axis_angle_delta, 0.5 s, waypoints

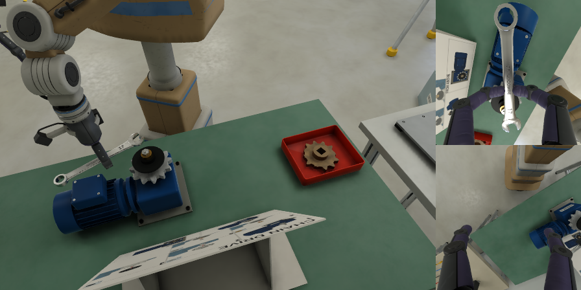R 362 -192 339, 0 0 -100, 0 100 0, 126, tips 0 -74 146, 0 74 147. L 476 102 211, 0 0 -100, -57 -82 0, 11, tips 0 15 130, 0 -13 131. Base. Camera 746 503 718, -58 -25 -77, -32 94 -6

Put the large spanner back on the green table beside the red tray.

right position: 0.0 0.1 0.0; thumb: 0.0 0.0 0.0; index: 0.0 0.0 0.0
left position: -5.6 6.7 -1.0; rotation: 0.00 0.00 1.00 57.7; gripper: 0.0; thumb: 0.0 -0.4 -0.2; index: 0.0 0.6 -0.3
base: 0.0 0.0 0.0
